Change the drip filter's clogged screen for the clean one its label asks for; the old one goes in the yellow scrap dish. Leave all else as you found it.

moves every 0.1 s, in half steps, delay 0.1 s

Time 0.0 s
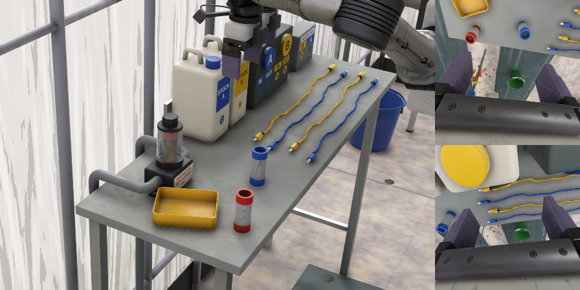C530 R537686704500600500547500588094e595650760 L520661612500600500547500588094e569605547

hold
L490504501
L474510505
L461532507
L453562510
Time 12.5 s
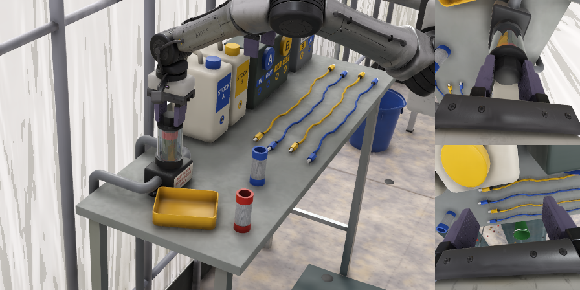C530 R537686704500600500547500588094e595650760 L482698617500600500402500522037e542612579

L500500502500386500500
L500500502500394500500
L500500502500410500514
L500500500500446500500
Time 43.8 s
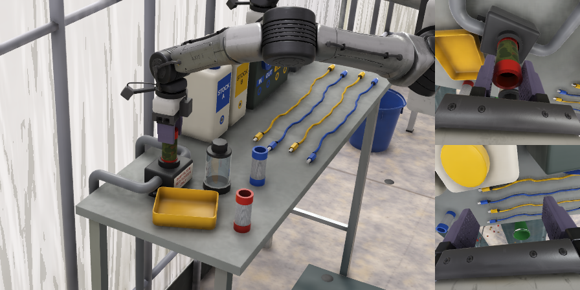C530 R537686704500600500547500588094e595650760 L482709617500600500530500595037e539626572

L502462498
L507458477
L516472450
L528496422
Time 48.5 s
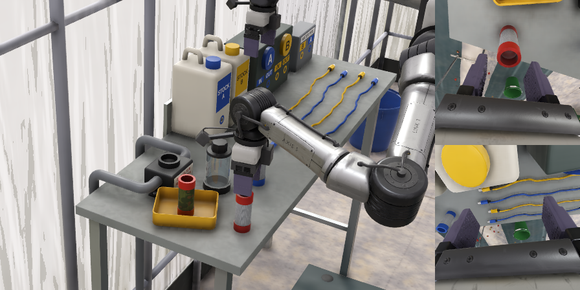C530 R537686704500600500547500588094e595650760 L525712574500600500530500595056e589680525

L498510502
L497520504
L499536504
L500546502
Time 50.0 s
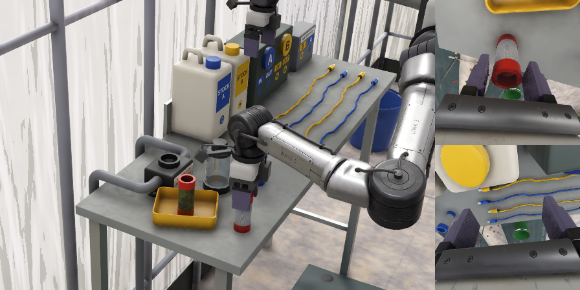C530 R537686704500600500547500588094e595650760 L525723575500600500530500595048e590681525

hold
L500500500500500500492
hold
hold
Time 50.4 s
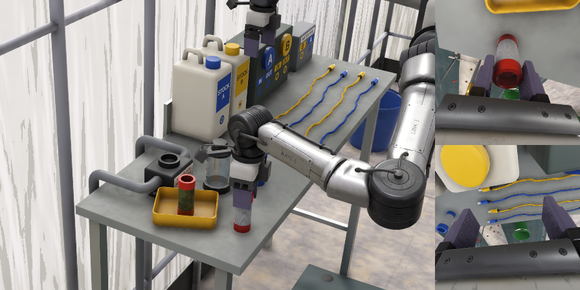C530 R537686704500600500547500588094e595650760 L525723575500600500530500595037e590681525

hold
L500500500500500500492
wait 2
L496484502
L491466507
L469450528
L448448551
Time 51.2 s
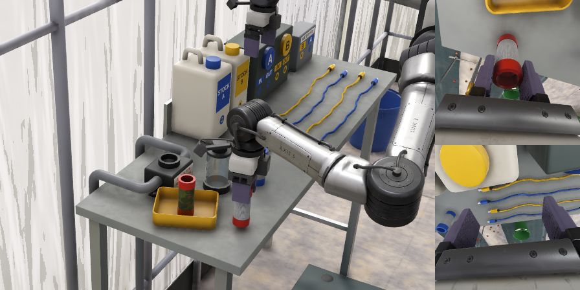C530 R537686704500600500547500588094e595650760 L523717578500600500530500595037e585677526

L439456560
L443466556
L448472549
L440472554
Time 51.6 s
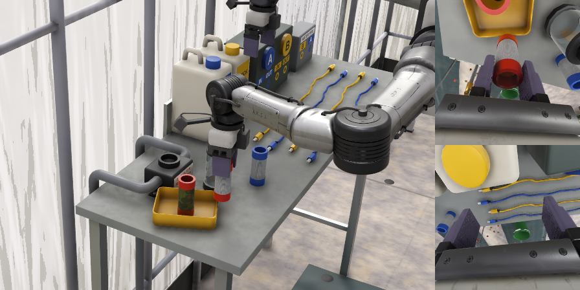C530 R537686704500600500547500588094e595650760 L511709589500600499530500595037e567647532

L430472568
L423474578
L422476581
L421480579
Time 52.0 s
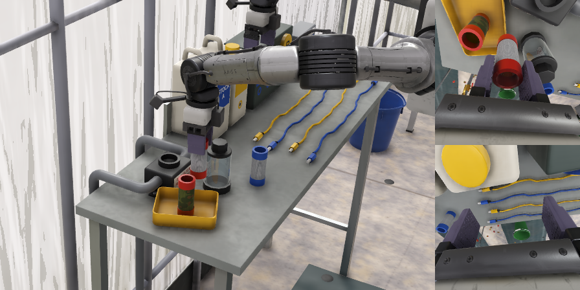C530 R536686704500600500547500588094e595650760 L496704604501600500530500596037e551625553

L423484576
L439492562
L459500544
L480504519
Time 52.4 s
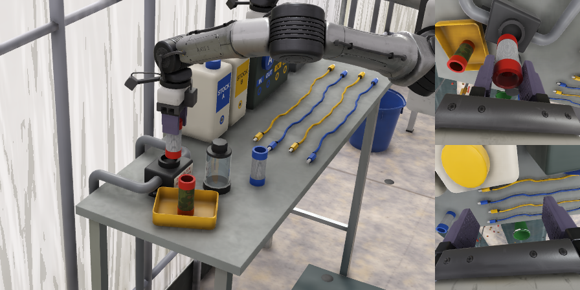C530 R536686704500600500547500588094e595650760 L483702617501600500530500595037e541623570

hold
hold
hold
L500500500
hold
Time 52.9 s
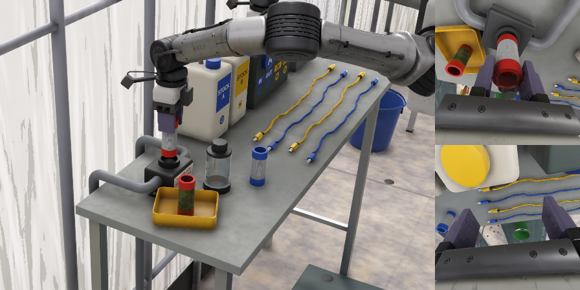C530 R537686704500600500547500588094e595650760 L482702618500600500530500595037e540623571

L500504500
L500512498
L500520498
L500524500
L502526500
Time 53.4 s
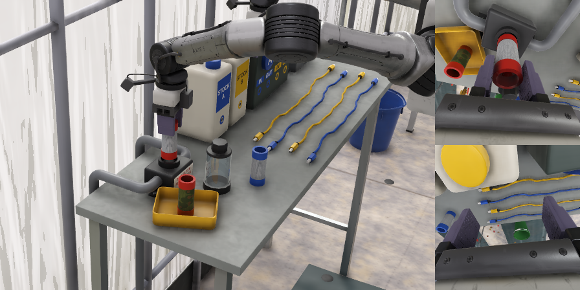C530 R537686704500600500547500588094e595650760 L482705617500600500530500595037e539624571

L502522500
L500516498500500500519
hold
L500502500
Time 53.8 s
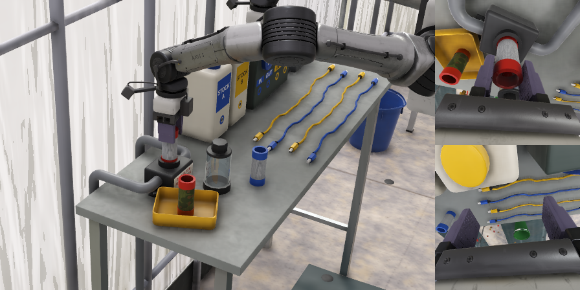C530 R537686704500600500547500588094e595650760 L482709617500600500530500595037e539626572

hold
hold
hold
hold
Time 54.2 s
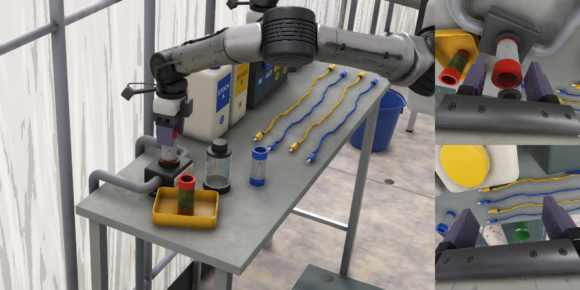C530 R536686704500600500547500588094e595650760 L482709617500600500530500595056e539626572

hold
L500482500
L502462500
L512442498
L530438498
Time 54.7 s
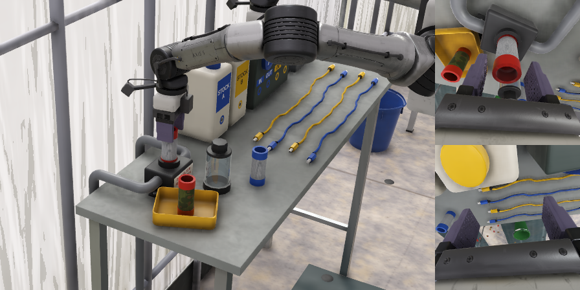C530 R536686704500600500547500588094e595650760 L483702617500600500530500595056e541623570

L562460496
L590490492
L604518491
L602532493
